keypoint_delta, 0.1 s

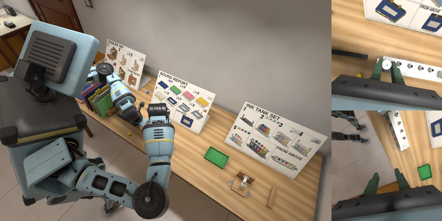R -34 746 433, 0 100 0, 73 0 68, 44. L -133 918 645, 26 90 34, 81 -1 -58, 23. Base. Camera 1037, 0 77 63, 100 1 0

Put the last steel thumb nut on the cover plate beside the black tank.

R500500500 L500506500488500508512500491 B500500500
